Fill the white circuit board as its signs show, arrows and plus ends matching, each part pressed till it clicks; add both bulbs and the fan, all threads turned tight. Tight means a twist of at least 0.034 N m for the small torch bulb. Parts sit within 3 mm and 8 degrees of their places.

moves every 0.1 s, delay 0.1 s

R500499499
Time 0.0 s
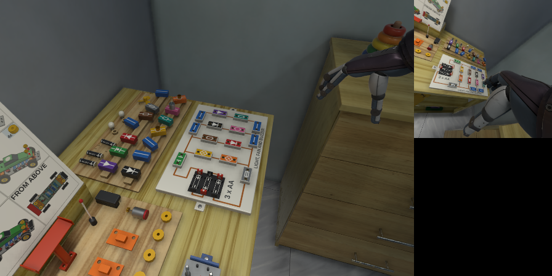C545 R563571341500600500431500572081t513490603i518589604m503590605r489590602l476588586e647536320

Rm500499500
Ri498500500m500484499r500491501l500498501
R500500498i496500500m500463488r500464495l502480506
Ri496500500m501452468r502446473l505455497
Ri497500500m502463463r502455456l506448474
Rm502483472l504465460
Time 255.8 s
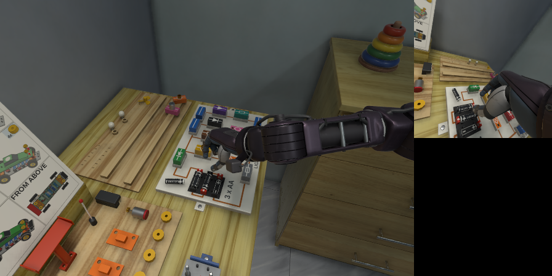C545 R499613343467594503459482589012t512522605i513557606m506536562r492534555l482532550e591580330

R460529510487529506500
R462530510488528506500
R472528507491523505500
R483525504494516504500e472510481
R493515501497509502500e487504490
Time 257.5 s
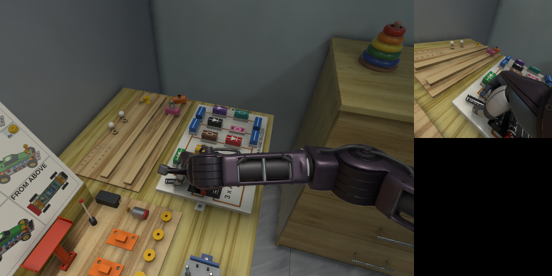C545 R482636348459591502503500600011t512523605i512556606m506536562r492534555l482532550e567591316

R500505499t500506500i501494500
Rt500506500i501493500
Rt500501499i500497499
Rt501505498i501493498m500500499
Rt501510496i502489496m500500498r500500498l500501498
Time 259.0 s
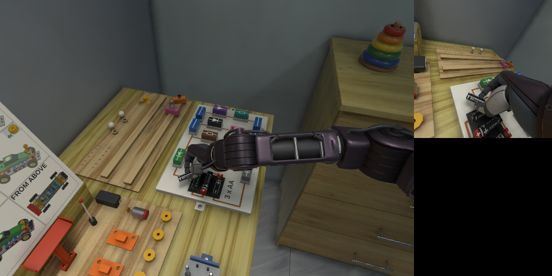C545 R492629347470595491451493587003t512528604i513550606m506536555r492534549l482533544e585585327

R521497498505471495500t502512496m500501498r500501498
R521497498504471495500
R520498497504471495500
R521498498505471495500
R520499498505471495500r499501499l500501500
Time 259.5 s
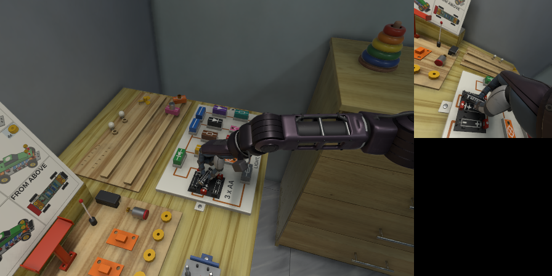C545 R503628346484598487414493551003t513528604i513550606m506537553r492535547l482534543e597582331

R516504498504476496500
R511508498503483498500
R506506498502491499500
hold
hold
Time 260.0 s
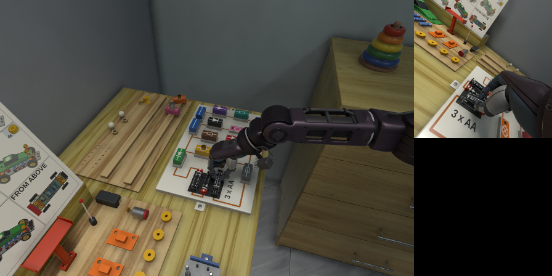C545 R508631346491599489404494527003t513528604i513550606m506537553r491535547l482535543e600583331

hold
R499504499500501500500
R499508499501502500500
R500510498
R500508498
R500506497498500500500
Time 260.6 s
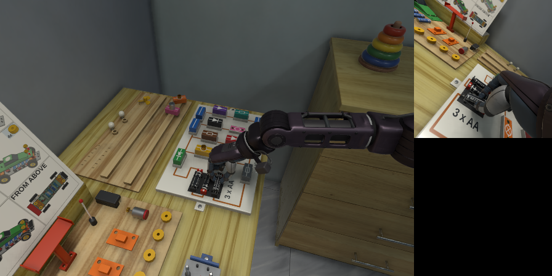C545 R508634346491599489404494528003t513528604i513550606m506537553r491535547l482535543e600584331

R499504497496500501500
R499502497493500502500
R500502498490500503500
R500503499488500503500
R500504499489500503500
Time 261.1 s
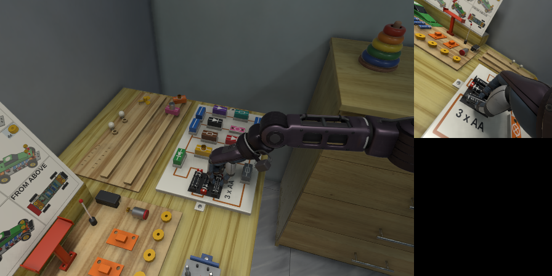C545 R508636345487596476405495529003t512528604i513550606m506537553r491535547l482535543e599587331

R500503499493500502500
R500502498
hold
hold
R500501498503500499500t501506498i501494498e501495501
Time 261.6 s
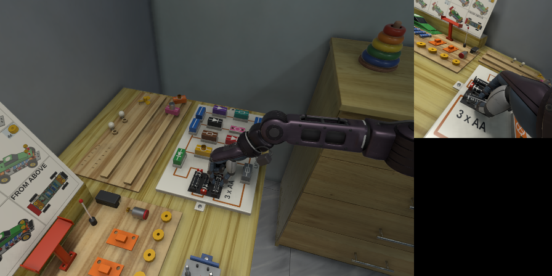C545 R508636345485594470405495530003t512528604i513550606m506537553r491535547l482535543e599589330

R500500498505500498500t501500500i500499500
R500500498504500499500t500498500i500502500
Rt500496500i499504500
hold
hold
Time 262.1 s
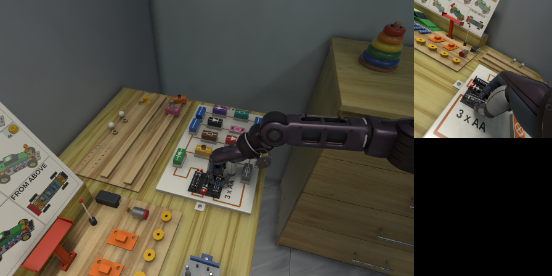C545 R508636345486596474405494529008t512525604i513553606m506537553r491535547l482535543e599587331

Ri500502500m500498503r500498502l500500502
R501497499m500499506r500499505l500498504
R501490499t501500500r500499504l500499503
R500483500l501498504
R501484502m499500502r500500502l501499503
R502490504502500499500t500504500i500494500m499500504r500500504l501499503
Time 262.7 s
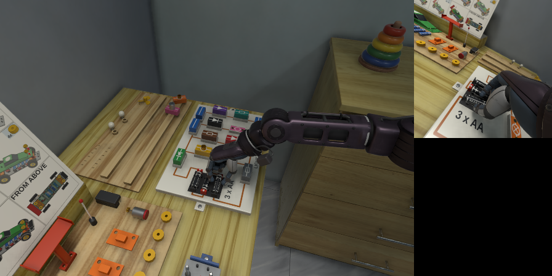C545 R508632346486596474405494530010t513524604i513555606m506536559r491534551l482533547e600585331

R501496503508500496500
R500499500514500493500t500504500i501493499
R498500496517500491500t500504500i501493499
R499501496517501491500i501494500
R500501497511501494500t500504500
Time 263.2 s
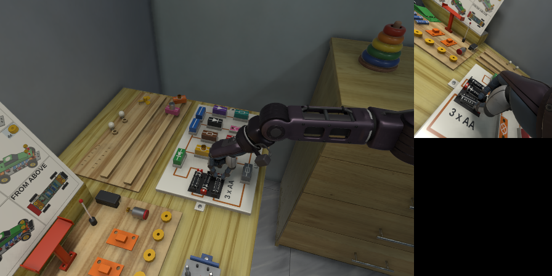C545 R508631347497600493404499529000t513529604i514547605m505536562r491534555l482533550e597581331

R500502498505500498500t500504500i501496500
R500505499t500504500i500497499
R500507499t500504500
R500508499t500504500
R501510498t500502499i500497499
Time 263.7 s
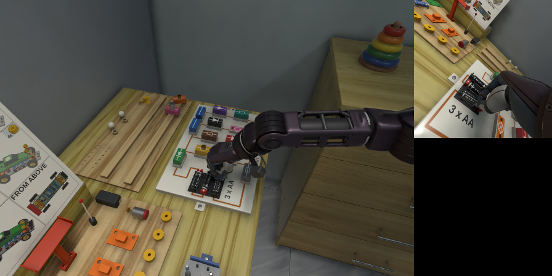C545 R508633347500600501404499529000t513533605i514543605m505536562r491534555l482533550e597581331

R501513498t501507497i502492497m500500498r500500499l500500499
R501513499i501491497m500500497r500500498l500500498
R501511498
Ri501492497m500500497r500500498l501500498
Rr500500498l501501498
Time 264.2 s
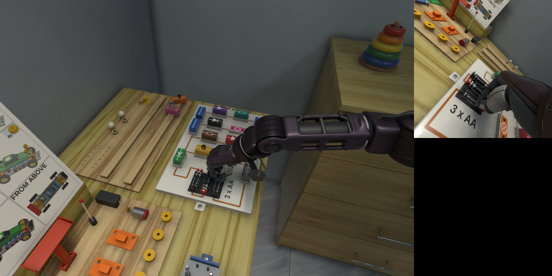C545 R508635347498600501404498529000t512533604i514543605m505536559r491534553l482533548e597582331

Rm500500498
R502510498
R502504498m500501499r500501499l500500499
R501498498
R501495498e500493501
R501491498
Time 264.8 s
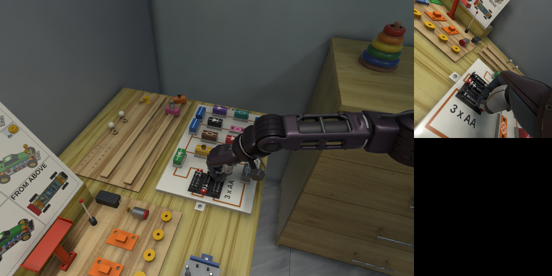C545 R508634347500600501404500529000t512534604i514543605m505537557r492535551l482534546e597581331

R503485500t501507498i502491497m500500499r500501499l500501499
R507482504
R520481516500499500500t501499500i500500499m501500500r500500499l501500500
R535483527t500484501i498518501m500499504r500498503l500500501
R546485535500498500500t500473501i497529501m500499506r500499503l501498503
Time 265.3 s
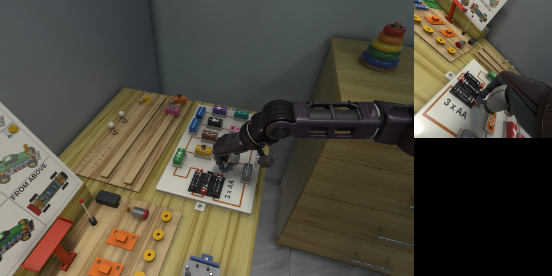C545 R516626353500600501404500529000t513531604i514545605m505537557r492535550l482534545e604578332

R549487537t500474500i498529500m500500505
R550488538500498500500m500500502r500500502l500499503
R550488538t500493499i500507499m500500501r500500502
R549488538500498500500
R546489535r500500502l500500501
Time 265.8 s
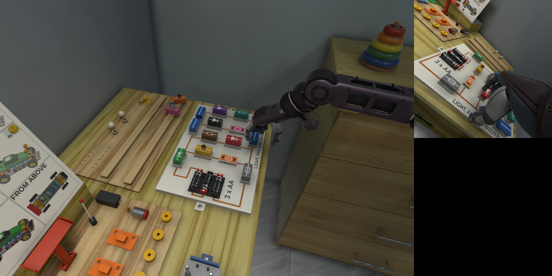C545 R542620373499600500403499525037t512506604i512573605m505536562r492534554l482533549e621576332

R536491527500499499500
R526494519500499499500
R513496510
hold
hold
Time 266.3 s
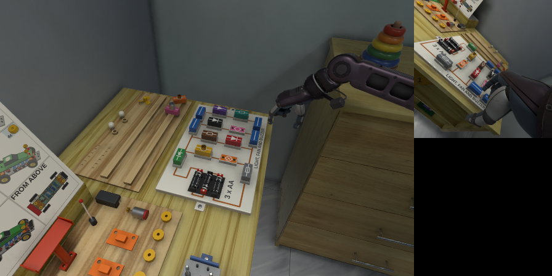C545 R554618382500600500403500524037t512505604i512573605m505536562r492534556l482533550e624575332

hold
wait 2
B502495504
B505488511
B509479519
B513470526
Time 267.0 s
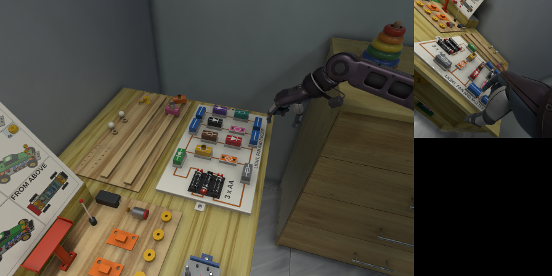C545 R551617384500600500402500522037t512505604i512573605m505536562r492534556l482533550e621575337

B517462533
B520455540
B523450545
B525446548
B527442552
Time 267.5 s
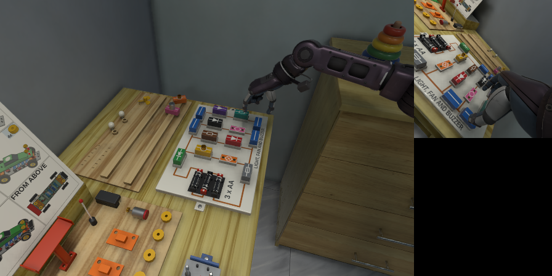C545 R533617400500600500400500509037t512505604i512573605m505536562r492534556l482533550e607575364

B528439554
B529439555
B528440554
B527442553
B526445550
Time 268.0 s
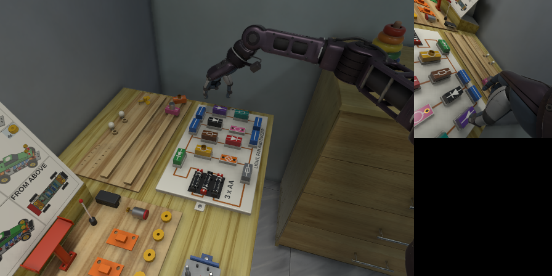C545 R502618417500600500401500489037t512505604i512573605m505536562r492534556l482533550e583575397

B524450545
B520456539
B517461534
B513470527
B509478520
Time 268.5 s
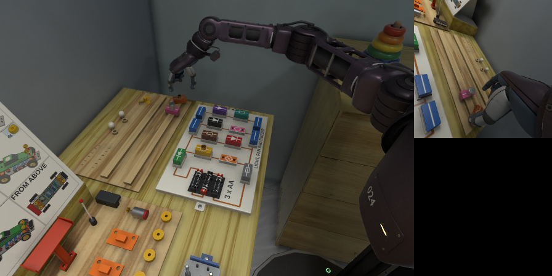C545 R477618426500600500403500474037t512505604i512573605m505536562r492534556l482533550e561575417

B505487512
hold
hold
hold
hold
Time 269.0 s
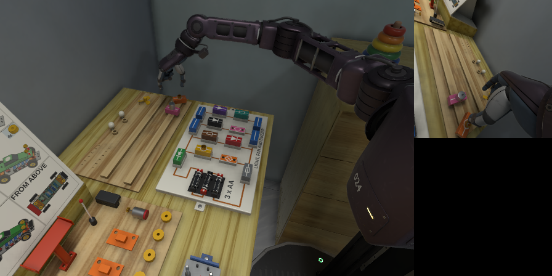C545 R472617427500600500404500472037t512505604i512573605m505536562r492534556l482533550e558575419

hold
R507509511
R512518520
R513525521500501500500
R509524514
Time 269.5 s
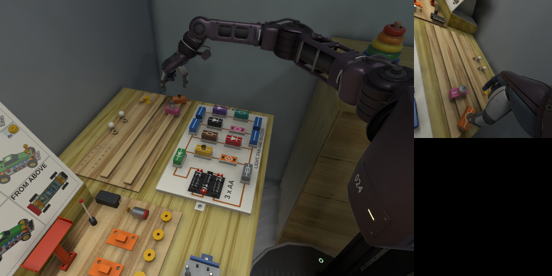C545 R475623433500600500404500472037t512505604i512573605m505536562r492534556l482533550e560577420

R505516506
R502506501
hold
hold
hold
hold
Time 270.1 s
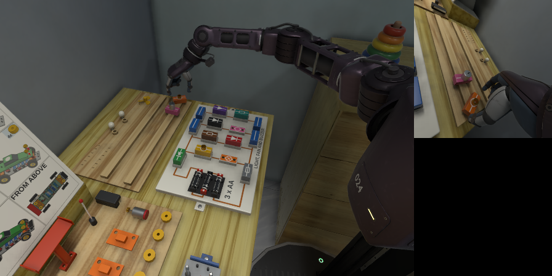C545 R477628436500600500404500472037t512505604i512573605m505536562r492534556l482533550e560579420

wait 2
R500503498
R500508498
R501511499
R501511499
R501511499
R500511499t500505500i500496500
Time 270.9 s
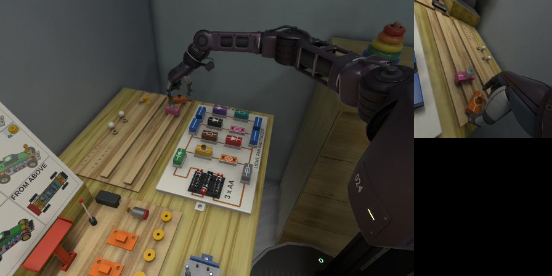C545 R477633435500600500404500472037t512505604i512573605m505536562r492534556l482533550e560581419

R500508499
R500505499t500505500i500496500
Rt500504500i500495500
R501500499t500504500i500495500
Ri500495500
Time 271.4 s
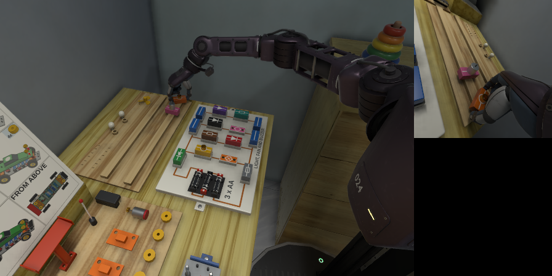C545 R477637436500600500404500472029t512511604i512568606m505536562r492534556l482533550e559582419

Rt500502500i500498500
R500498499t501506499i501493499m500500499r500500498l501500499
R500493499t501511499i501489499m500500497l501500498
R500486499i502488498r500500497
R501475499t500513498i501487498m500500497l501500498
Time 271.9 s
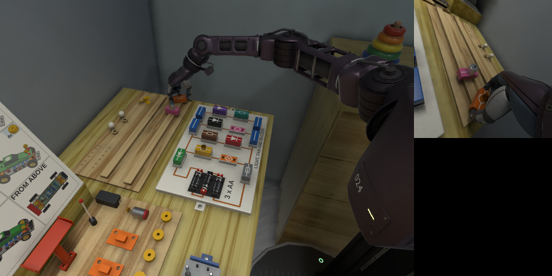C545 R477634436500600500404500472027t513512604i513566605m505536560r492534554l482533548e559581419

R501465497500501500500m500500497r500500498l501500498
R499459491500506500500r500500498
R496459485500511500500t501513498m500500497r500500498l500500498
R495468482500513500500
R495480483500512500500m500500497r500500498l500500498
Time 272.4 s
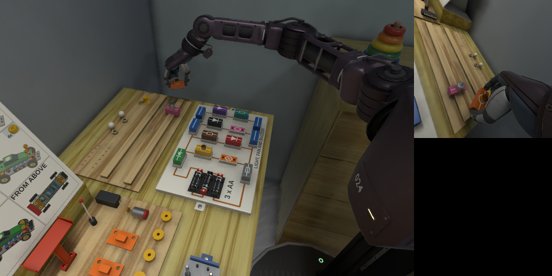C545 R476616431500600500401500485027t512512604i512566605m505536556r492534551l483533545e563575421

R497491489
hold
Rm500501499r500501498l500501499
hold
hold
B497506498
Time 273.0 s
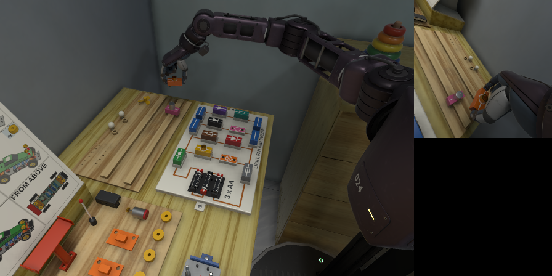C545 R475614428500600500400500490027t512512604i512566605m505537553r492535548l482534544e563574421

B493515494
Rm500501499r499501499l500501499 B488526490
B483536486
B479545483
B476552480
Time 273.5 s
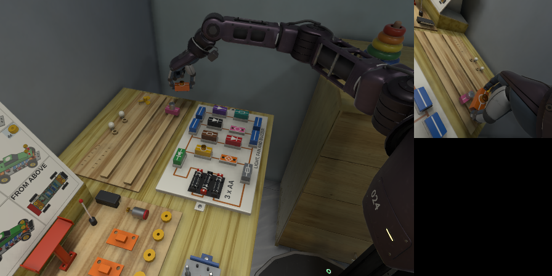C545 R485614418500600500400500494028t512512604i512566605m505538552r491535547l482535543e573574407

B473557479
B471561477
B471562476
B472561476
B473559478
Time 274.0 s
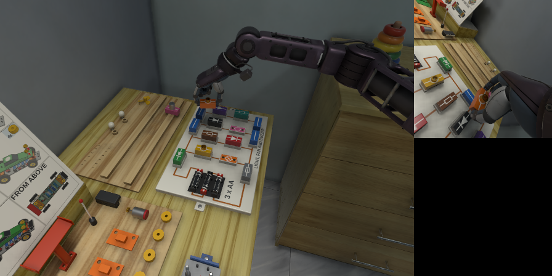C545 R506614394500600500400500503028t512512604i512566605m505538552r491535547l482535543e592574376

B475554480
B478548482
R500499499 B482539485
B486530488
B491519492
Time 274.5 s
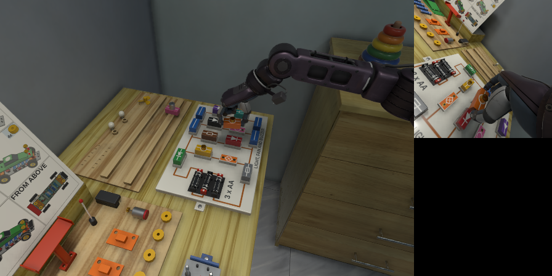C545 R519613375500600500400500509028t512512604i512566605m505538552r491535547l482535543e604574352

B496509496
hold
hold
hold
hold
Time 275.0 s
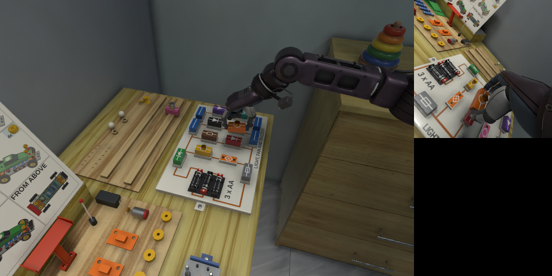C545 R520614374500600500400500509028t512512604i512566605m505538552r491535547l482535543e605574350

hold
hold
hold
R498507493500503500500
R495516488499507500500
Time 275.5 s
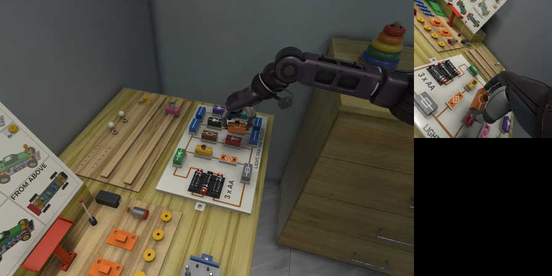C545 R520615373500600500401500511028t512512604i512566605m505538552r491535547l482535543e606575350

R492528484499511500500
R492535483499512500500
R494532487499510500500
R498523493500506500500
R500512498
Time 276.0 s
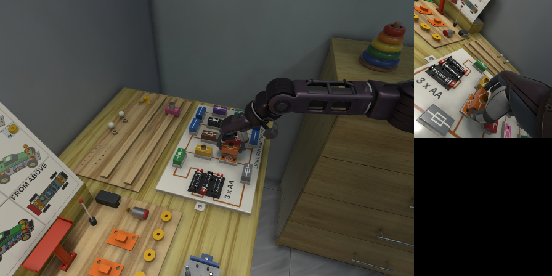C545 R517629367500600498404501527028t512512604i512566605m505538552r491535547l482535543e605579349

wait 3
R500499499
hold
hold
R500499500
hold
R500499499
hold
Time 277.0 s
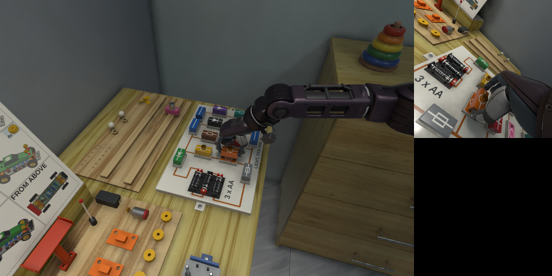C545 R517631367500600498404501528028t512512604i512566605m505538552r491535547l482535543e604579349

hold
R500501499
R500504499
R500505499
R500504499
R500504499
R500504498
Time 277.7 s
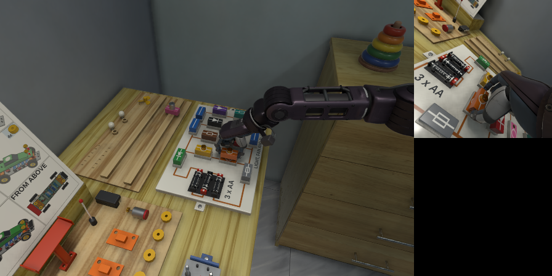C545 R516633367500600498404501528028t512512604i512566605m505538552r491535547l482535543e604580349

R501504498
R501504499
hold
hold
hold
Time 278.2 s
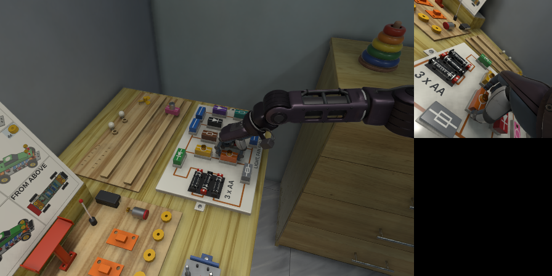C545 R517635367500600498404501528028t513512604i513567605m505538552r491535547l482535543e604580349

Rt501507499i501494499
Rt500499500i500499500
Rt500498500i500502500
Rt500496500i500504500
Rt500496500i500504500
hold
Rm500499504r500500503l500500502
Rm500500505r500499503l500499503
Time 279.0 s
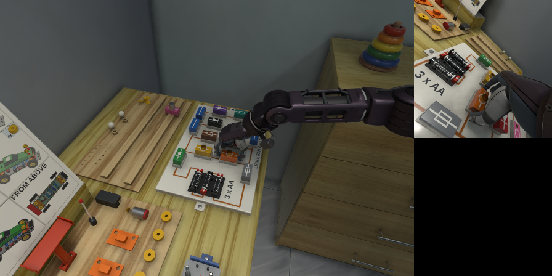C545 R517635367500600498404501528035t512507604i512571605m505538553r491535548l482535543e604580349

R500496499m500498507r500499506l500498505
R500489499m500499506l500499503
R500485498r500499504l500500503
R501486498m500500503l500500502
R501491499t500513500i500488500r500500502l501500503
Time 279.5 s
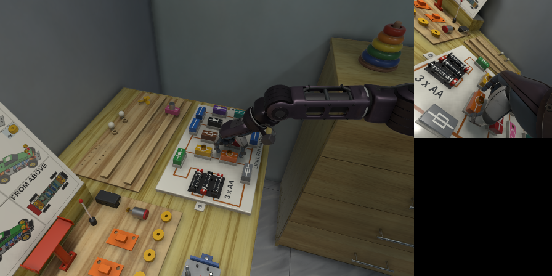C545 R517630367500600499404501528035t512507604i512571605m505536561r491534554l481533548e604579349

R500495500501500500500
Rt500512500i500488500l501500501
R500500499501500500500t501505499i501495499
R501501499t502518496i503482495m500500498r500500498l500500498
R501502499t500502499i500495499m500501500r501500500l500499500
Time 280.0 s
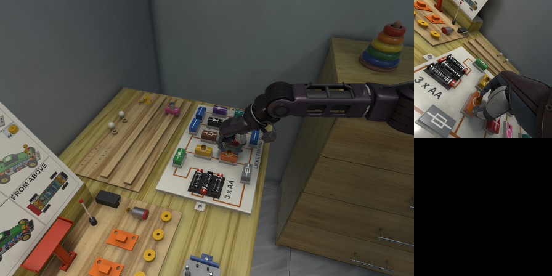C545 R517629367500600500404500528011t513522604i514555604m505536562r491534555l482533550e605579349

R501503499t501516495i502483494m500500499r500500498l500500499
R501506499t499493502i498508502m500500501r500500501l500500501
R502508499t499493502i498509502
R503510499t499491503i498511503
R504513499t499491502i499510502
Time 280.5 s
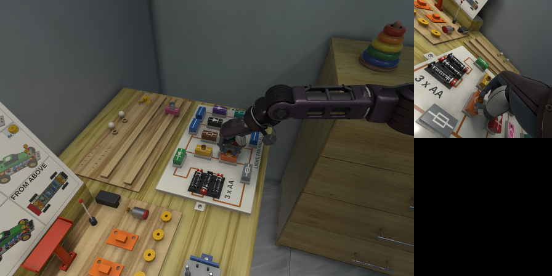C545 R517631367499600500404499528008t513525603i513554604m505537562r492534555l482533550e605579349

R504518499t499492502i499509502
R504519499t499491502i499508502
R503520499500500498500t499490502i499508502
Rt500488502
Rt500486502
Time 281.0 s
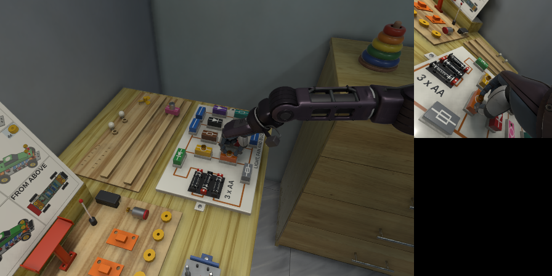C545 R518631366497600500404497528008t513526604i512557605m505537562r492534555l482533550e606580349

Rt500485502
R501517500t500484502i500508501
R499511500t500483502i500509501
R498507500t500482502
R497503500t499482502i499510501
R498498500500501498500
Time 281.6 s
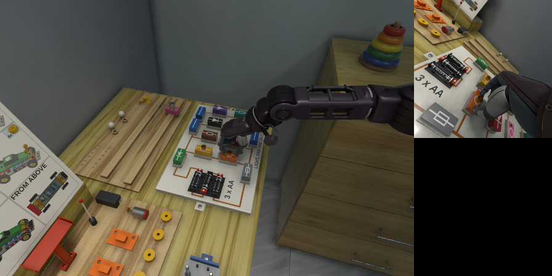C545 R517631367499600500404499528023t513512606i513558605m505537562r492534555l482533550e605580349

R498490500500503499500t500505500
R502483505499509502500t500508499i499505500
R508480512498519505500t500509499i500497499
R512482520498527506500t500504499i500495499
R512485523498530506500
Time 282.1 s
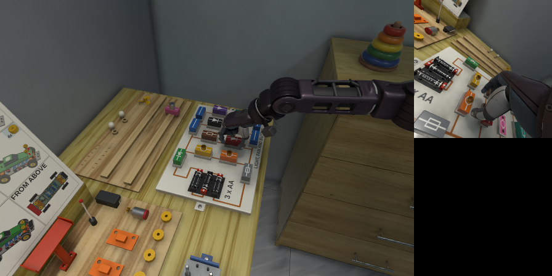C545 R519624372494600498414496550021t512517605i512564606m505537562r492534555l482533550e609577350

R512488524498530507500
R513490525497530507500e508494501
R513490525497530507500
R513490525498530506500
R513491525498530507500
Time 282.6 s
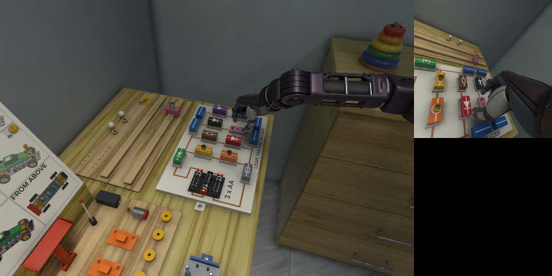C545 R526618385482598500452491587020t512517605i512562605m505536562r492534555l482533550e612575350

R513491524498529507500
R513491523498528506500
R511491521498526506500
R508494515498519504500
R503497507499509502500
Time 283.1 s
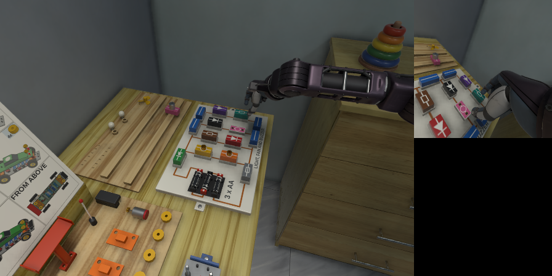C545 R531614397473596507497492600020t512517605i512562605m505536562r492534555l482533550e610575350

R501498501
hold
hold
B503498502
B513493509
B528487519
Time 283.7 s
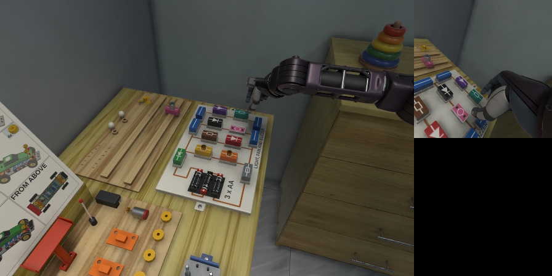C545 R531613398472596507499492600020t512517605i512562605m505536562r492534555l482533550e607575351

B541482527
B550477533
B554475536
B553476536
B548479533
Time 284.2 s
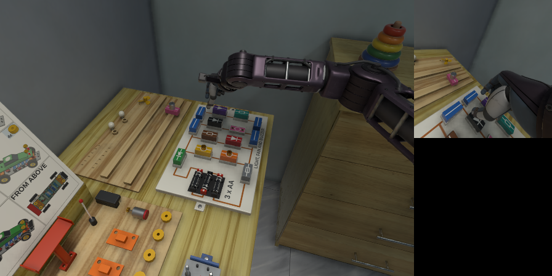C545 R493614404472596504488493599020t512517605i512562605m505536562r492534555l482533550e571575367

B538483526
B525489517
B511495507
hold
hold
